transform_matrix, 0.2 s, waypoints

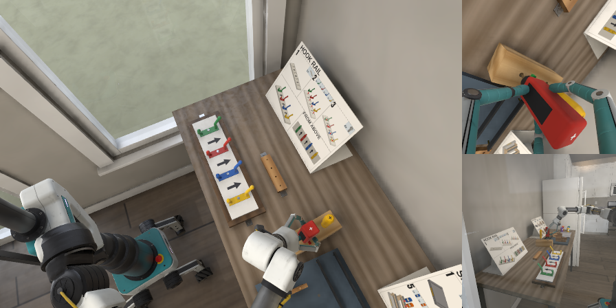R 652 -377 154, 57 -1 -82, 82 -2 57, 40, tips 0 -25 198, 23 12 199, -25 14 199. Base. Camera 429 -459 1176, 15 40 -90, 85 -51 -9
matrix: 0.022 0.821 0.571 0.652 1.000 -0.019 -0.012 -0.377 0.001 0.571 -0.821 0.154; gripper: 0.040; thumb: 0.000 -0.025 0.198; index: 0.023 0.012 0.199; middle: -0.025 0.014 0.199
base: 0.000 0.000 0.000

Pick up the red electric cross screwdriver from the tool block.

matrix: 0.022 0.818 0.574 0.653 1.000 -0.019 -0.012 -0.377 0.001 0.574 -0.819 0.205; gripper: 0.039; thumb: 0.000 0.013 0.183; index: -0.029 -0.016 0.171; middle: 0.026 -0.015 0.172
base: -0.001 0.000 0.000
